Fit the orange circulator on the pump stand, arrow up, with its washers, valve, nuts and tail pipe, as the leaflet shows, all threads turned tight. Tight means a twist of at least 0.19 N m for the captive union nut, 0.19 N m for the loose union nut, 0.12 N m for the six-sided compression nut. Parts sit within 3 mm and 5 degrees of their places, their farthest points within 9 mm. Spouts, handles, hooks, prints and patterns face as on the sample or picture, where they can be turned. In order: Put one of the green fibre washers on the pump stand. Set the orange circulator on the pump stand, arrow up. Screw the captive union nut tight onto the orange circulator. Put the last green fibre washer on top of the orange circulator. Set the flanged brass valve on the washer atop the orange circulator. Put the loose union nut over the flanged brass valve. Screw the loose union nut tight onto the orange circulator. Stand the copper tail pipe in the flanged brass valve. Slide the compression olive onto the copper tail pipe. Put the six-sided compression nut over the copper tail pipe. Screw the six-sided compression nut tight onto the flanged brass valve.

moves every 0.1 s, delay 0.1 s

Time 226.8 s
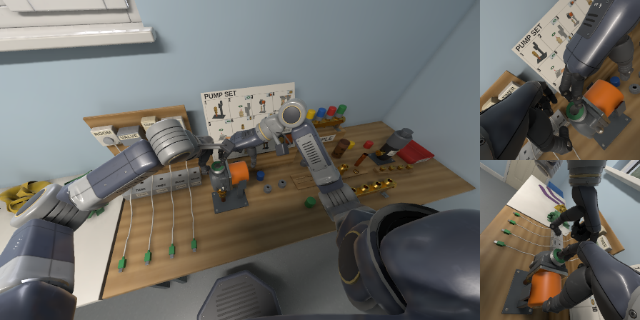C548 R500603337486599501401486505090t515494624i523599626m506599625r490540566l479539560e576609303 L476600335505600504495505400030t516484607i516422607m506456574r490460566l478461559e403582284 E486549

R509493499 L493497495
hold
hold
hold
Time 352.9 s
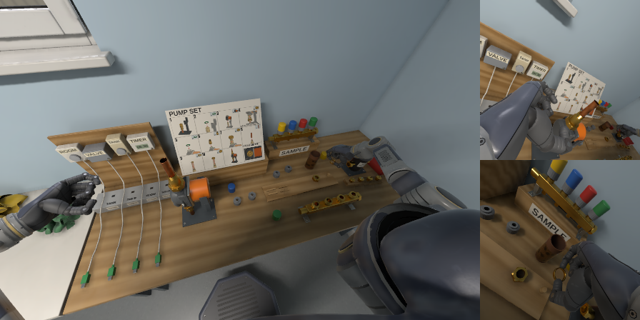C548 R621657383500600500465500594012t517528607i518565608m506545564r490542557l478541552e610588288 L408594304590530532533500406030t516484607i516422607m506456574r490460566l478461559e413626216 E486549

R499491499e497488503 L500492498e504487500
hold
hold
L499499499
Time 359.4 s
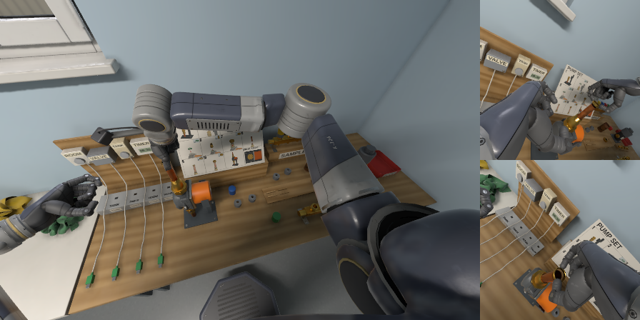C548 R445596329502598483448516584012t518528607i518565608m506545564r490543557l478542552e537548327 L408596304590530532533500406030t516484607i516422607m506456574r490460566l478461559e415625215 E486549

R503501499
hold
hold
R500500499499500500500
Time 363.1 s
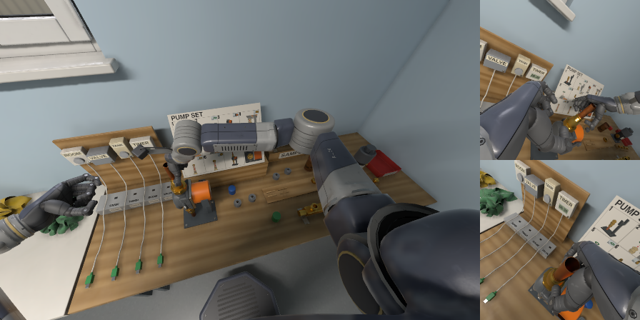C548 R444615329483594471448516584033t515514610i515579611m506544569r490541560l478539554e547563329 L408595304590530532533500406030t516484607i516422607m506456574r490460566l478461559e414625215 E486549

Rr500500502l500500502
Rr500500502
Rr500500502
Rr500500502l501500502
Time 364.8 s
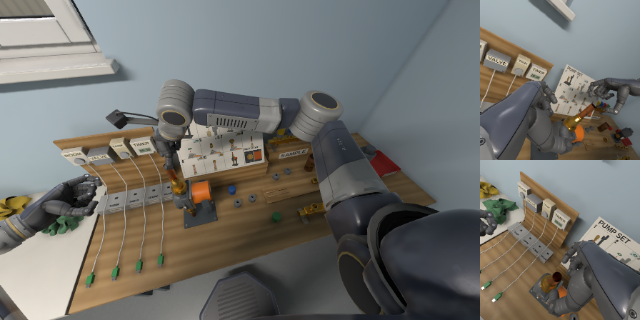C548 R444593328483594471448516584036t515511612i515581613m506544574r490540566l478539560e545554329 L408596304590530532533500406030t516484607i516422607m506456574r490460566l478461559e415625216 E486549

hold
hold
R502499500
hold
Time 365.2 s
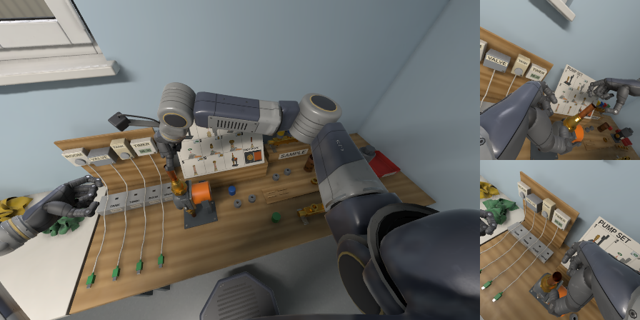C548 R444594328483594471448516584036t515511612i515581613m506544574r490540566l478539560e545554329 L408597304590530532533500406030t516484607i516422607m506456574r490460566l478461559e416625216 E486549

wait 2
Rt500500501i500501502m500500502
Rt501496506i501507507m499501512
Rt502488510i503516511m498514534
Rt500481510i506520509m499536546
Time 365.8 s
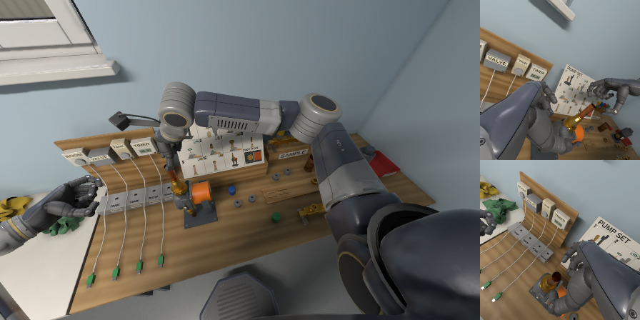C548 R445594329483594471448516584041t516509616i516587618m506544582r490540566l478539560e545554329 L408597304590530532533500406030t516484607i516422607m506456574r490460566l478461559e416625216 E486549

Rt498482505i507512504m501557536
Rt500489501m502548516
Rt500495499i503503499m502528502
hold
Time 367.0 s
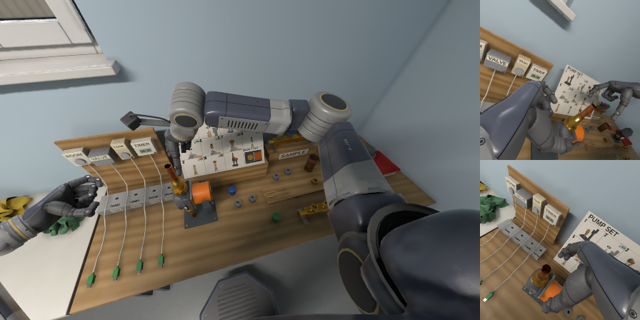C548 R454593331484596475455515588084t515496624i524593625m507598625r490540566l478539560e551553329 L408597304590530532533500406030t516484607i516422607m506456574r490460566l478461559e416625216 E486549

R551499514504512495500t500512500i500494500m500488500
R551499514504512495500t500511500i500495500m500489500
R550499514504512495500t500506500i500497500m500495500e534493491 L501500499
R550499514504512495500t500501500i500498500e533491489
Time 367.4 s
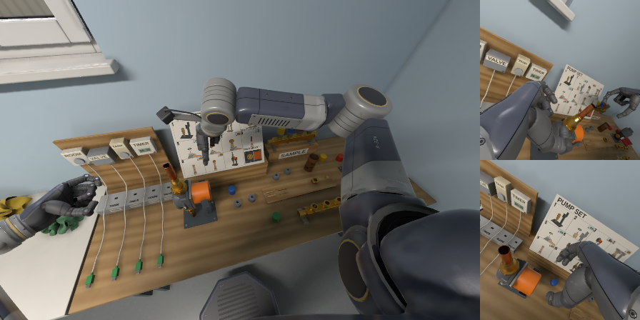C548 R476593339487598484473512596058t515510624i524584625m507583625r490540566l478539560e566549327 L408596304590530532533500406030t516484607i516422607m506456574r490460566l478461559e415625216 E486549

R550500514504512495500t500505500i500496500m500498500r500500498l501500498e532491487
R550500514504512495500t500501500i500499500m500499500r499500500l501500500
R551500514504513494500t500506500i500497500m500496500r500500499l500500499
R550500515504512495500t500499500i500501500m500499500r500500501l500500501e529495483
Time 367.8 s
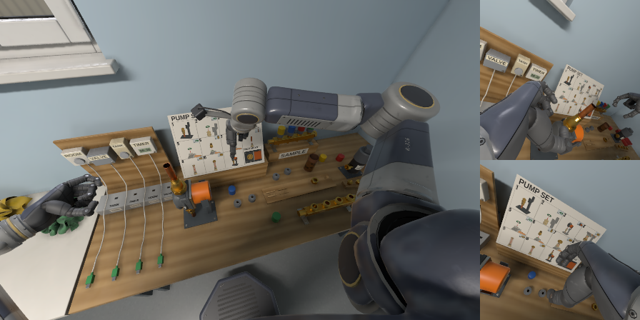C548 R498593346492599492493507599053t515513624i524581625m507582625r490540565l479539559e581545321 L408596304590530532533500406030t516484607i516422607m506456574r490460566l478461559e415625216 E486549

R550504515504511495500e530500482
R549509513503510496500m500501500e528516484
R547515513502509497500e526523484
R546520512502508497500e525518481
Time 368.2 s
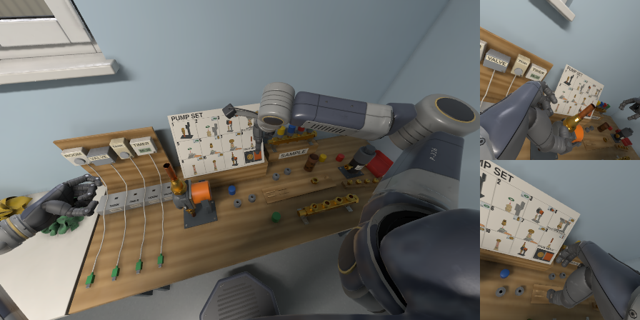C548 R520596353497600498510502600053t515513624i524581625m507581625r490540566l479539560e595548313 L408596304590530532533500406030t516484607i516422607m506456574r490460566l478461559e415625216 E486549

R544526511502507498500e525515478
R541530510501506499500e524515477
R539532510500505499500
R538533510500504500500
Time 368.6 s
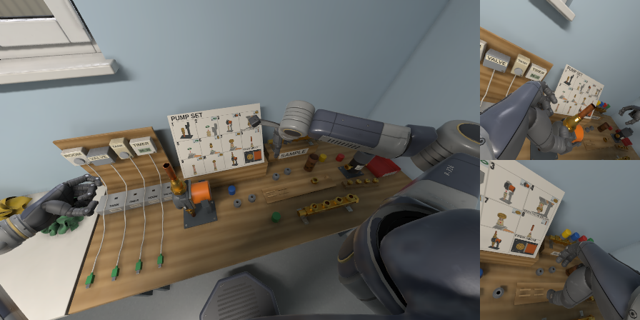C548 R538608358499600500520500598054t515513624i524581625m507581625r490540566l479539560e606555303 L408596304590530532533500406030t516484607i516422607m506456574r490460566l478461559e414625216 E486549

R538534509500504500500e517518477
R538535509501504500500e514515478
R538534509501504500500
R538534509500504499500
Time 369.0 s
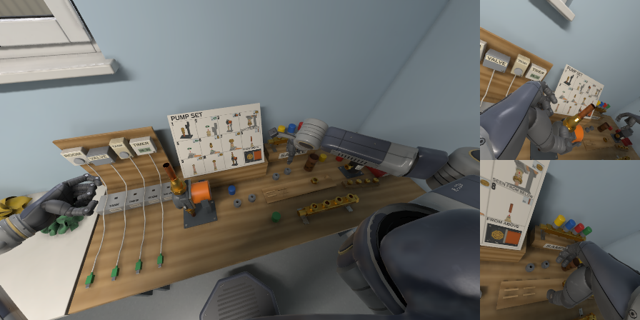C548 R557625363499600500526500596054t515512624i524581625m507581625r490540566l479539560e615565291 L408596304590530532533500406030t516484607i516422607m506456574r490460566l478461559e414625216 E486549

R537534509500504499500
R537534510501504500500e505516485
R538534510501504500500e504513487
R538534509500504500500e502514490
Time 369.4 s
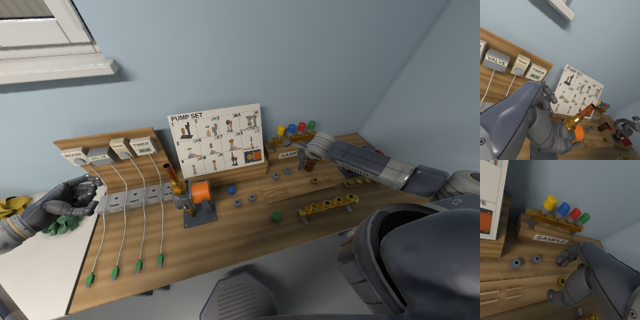C548 R572639368500600500531500595054t515512624i524581625m507581625r490540566l479539560e617571286 L408596304590530532533500406030t516484607i516422607m506456574r490460566l478461559e414625216 E486549

R537534509500504500500e500516492
R538533509501504500500e498515495
R538533509501504499500e497515497
R538534509500504499500e495515501
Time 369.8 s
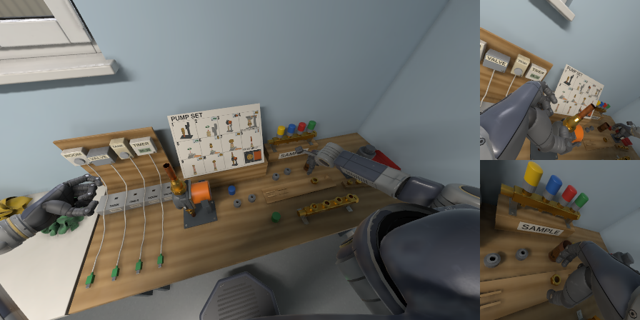C548 R589655372500600500537500593054t515512624i524581625m507581625r490540566l479539560e617577282 L408596304590530532533500406030t516484607i516422607m506456574r490460566l478461559e414625216 E486549

R536533509500504500500e494514503
R534531509501504500500e493514505
R529526507e493512506
R521519504501502500500
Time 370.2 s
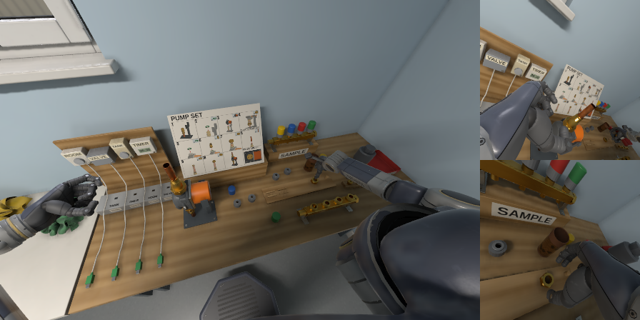C548 R605669376500600500542500591054t515512624i524581625m507581625r490540566l479539560e614583283 L408596304590530532533500406030t516484607i516422607m506456574r490460566l478461559e414625216 E486549

R511509502
hold
hold
hold
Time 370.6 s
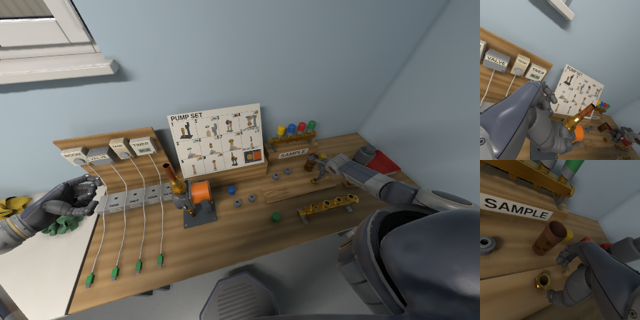C548 R609673377500600501543500590054t515512624i524581625m507581625r490540566l479539560e613586284 L408596304590530532533500406030t516484607i516422607m506456574r490460566l478461559e414625216 E486549

R500499499
hold
R500502499500497500500
R499506499499492500500
R497512499499489500500
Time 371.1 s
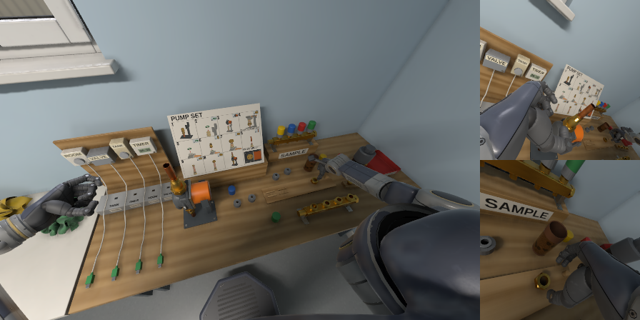C548 R609674377500600500542500591054t515512624i524581625m507581625r490540566l479539560e613586284 L408596304590530532533500406030t516484607i516422607m506456574r490460566l478461559e414625216 E486549

R497519500500487500500
R498523500500489500500
R500525499e490510510
R500523498e490511508
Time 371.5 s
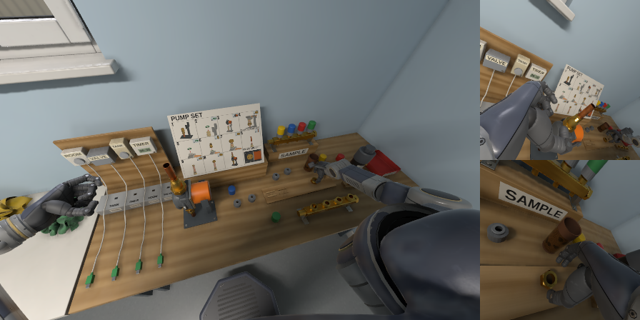C548 R608682378500600499525501597054t515512624i524581625m507581625r490540566l479539560e610588287 L408596304590530532533500406030t516484607i516422607m506456574r490460566l478461559e414625216 E486549

R500516499e491511506
R500509499e494506504
hold
hold
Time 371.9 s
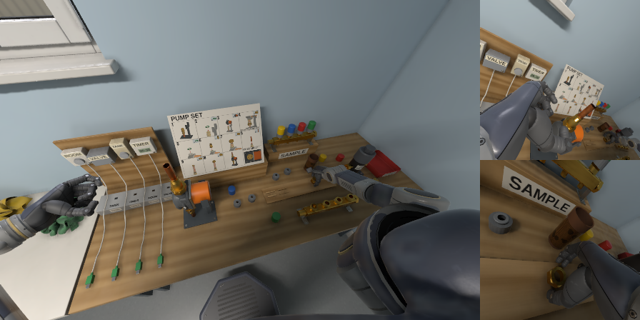C548 R608690378500600499525501597054t515512624i524581625m507581625r490540566l479539560e607592290 L408596304590530532533500406030t516484607i516422607m506456574r490460566l478461559e414625216 E486549

hold
hold
R499499499
R498499499
hold
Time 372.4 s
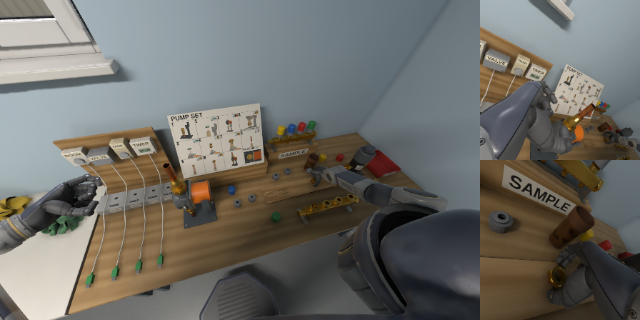C548 R608690378500600499525501597054t515512624i524581625m507581625r490540566l479539560e607592290 L408596304590530532533500406030t516484607i516422607m506456574r490460566l478461559e414625216 E486549

hold
hold
R500499499501499499500t500505500i500495500m500495500
hold
R500499498t500505500i500495500m500495500
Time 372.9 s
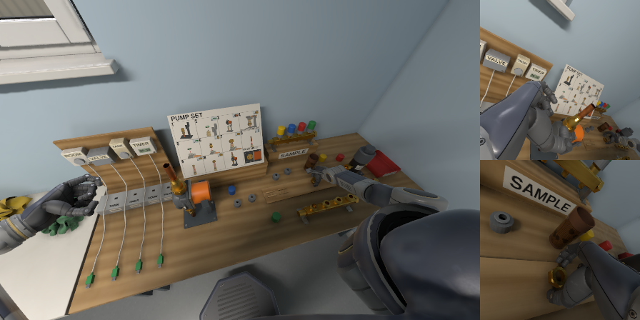C548 R608690378500600500524500597052t515513624i524580625m507580625r490540566l479539560e607592289 L408596304590530532533500406030t516484607i516422607m506456574r490460566l478461559e414625216 E486549

Rt500504500i500495500m500495500
Rt500504500i500495500m500495500
Rt500504500i500495500m500495500
Rt500504500i500496500m500495500
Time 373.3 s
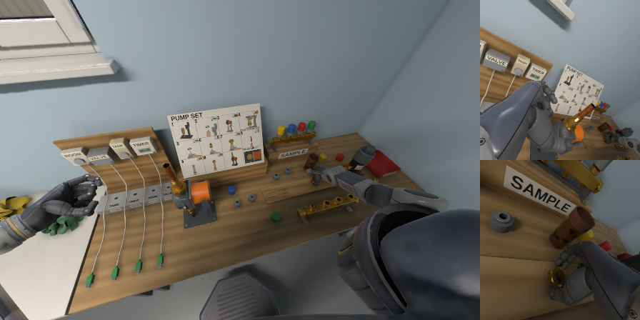C548 R608690377501600500524500597038t515520624i524573625m507572625r490540566l479539560e607592289 L408596304590530532533500406030t516484607i516422607m506456574r490460566l478461559e414625216 E486549

Rt500504500i500495500m500495500
Rt500499500i500495500m500499500
Rt500505499i500499500m500498499
Rt501514497i499496499m500495498r500501498l500500498
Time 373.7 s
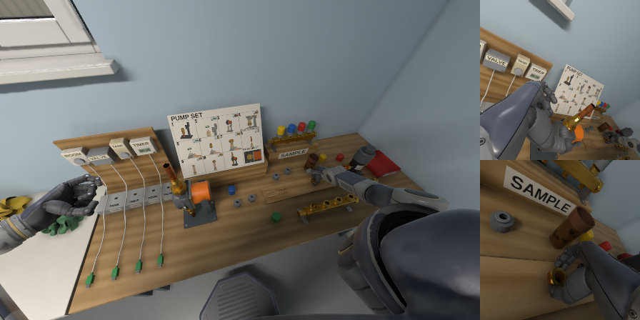C548 R608690378501600500524500597034t515521625i524569626m507569626r490540566l479539560e607592289 L408596304590530532533500406030t516484607i516422607m506456574r490460566l478461559e414625216 E486549

Rt502522495i499493498m499491497r500500497
Rt502522494i499491497m499490496r500500497l501500497
Rt502522494i499489497m499488496r500500497
Rr500500497l501501498
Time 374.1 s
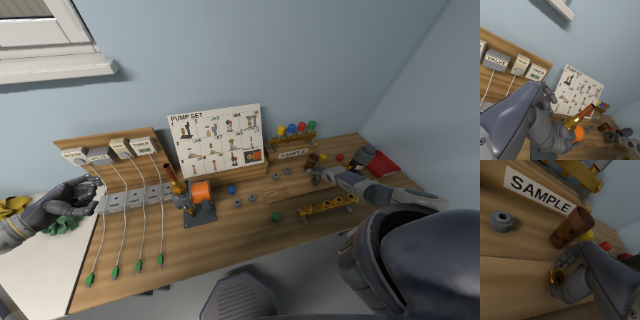C548 R608690377501600500524500597031t515523624i524569625m506569625r490540563l479539558e607592289 L408596304590530532533500406030t516484607i516422607m506456574r490460566l478461559e414625216 E486549

R500499499r500500497l500500498
Rt501521494r500500497l500500498
hold
Rr500501497l500501498
hold
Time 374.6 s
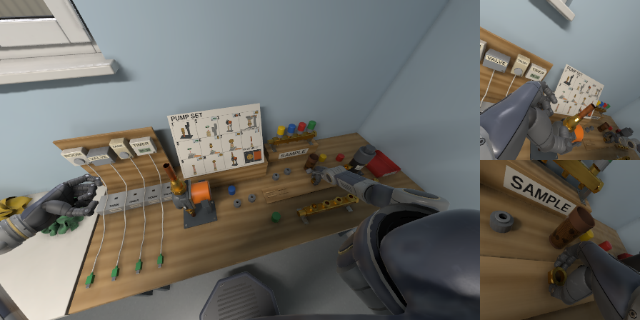C548 R608690378501600500524500597031t515523624i524569625m506569625r490540559l479540554e607592289 L408596304590530532533500406030t516484607i516422607m506456574r490460566l478461559e414625216 E486549

hold
R500491499r499501499l500501498
R500481499
R500468499500499500500
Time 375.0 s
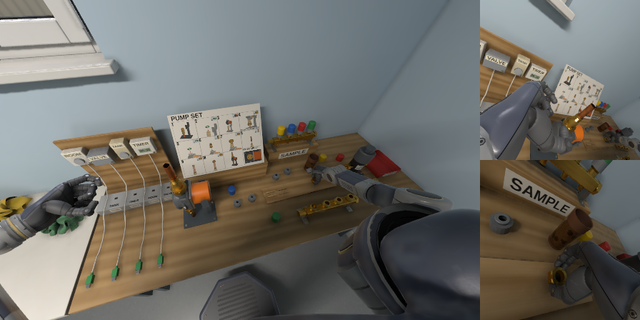C548 R608687378501600500524500597031t515523624i524569625m506569625r490541557l478541552e608591289 L408596304590530532533500406030t516484607i516422607m506456574r490460566l478461559e414625215 E486549

R499458499500497501500r500501499e516473492
R500451498500491500500e517465494
R500450498500484500500
R500455498500479500500
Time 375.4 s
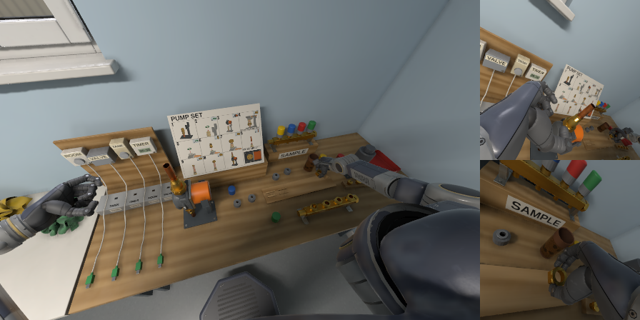C548 R608666377501600500511500599031t515523624i524569625m506569625r490542556l478542551e616576284 L408596304590530532533500406030t516484607i516422607m506456574r490460566l478461559e414625216 E486549

R499461499500477501500
R499463499499475501500
R500458499500472500500
R496454498500469500500e501495500
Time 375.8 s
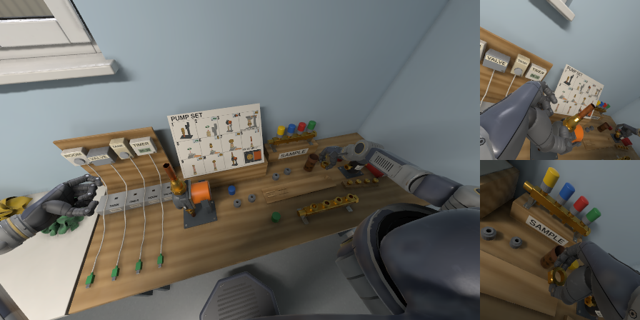C548 R608651377500600500479500598031t515523624i524569625m506569625r490542556l478542551e618575279 L408596304590530532533500406030t516484607i516422607m506456574r490460566l478461559e414625216 E486549

R484455495500470500500e501488505
R470461492500473500500e500489506
R460470490500479500500e501488502
R454476488500484501500e501489502
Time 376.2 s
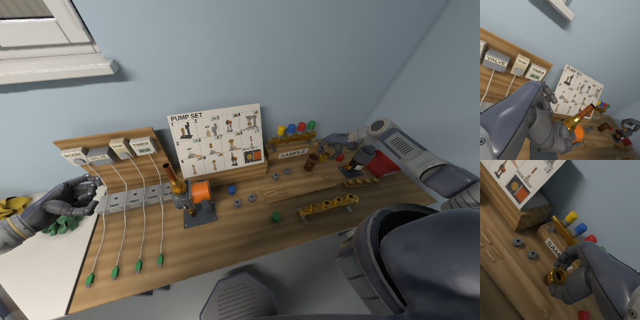C548 R599633375500600500440500580031t515523624i524569625m506569625r490542556l478542551e619572279 L408596304590530532533500406030t516484607i516422607m506456574r490460566l478461559e414625216 E486549

R452480487500486500500e500491504
R452480487500487500500e499490506
R452482487499487500500e498490508
R453481488500487501500e497490510
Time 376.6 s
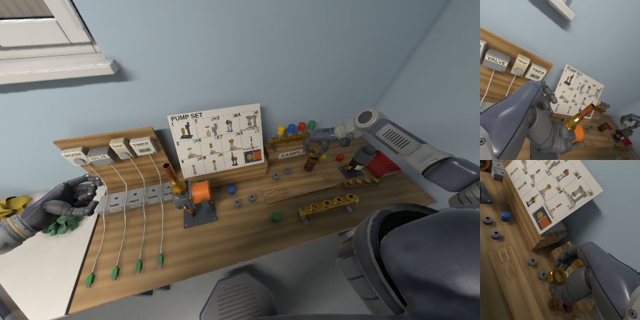C548 R578624370500600500424500565031t515523624i524569625m506569625r490542556l478542551e619567281 L408596304590530532533500406030t516484607i516422607m506456574r490460566l478461559e414625216 E486549

R452481488500487501500e495489514
R452481487500487500500t500521494r500501500e494489515
R451481487500487500500e493491516
R452481487500487500500e490491520
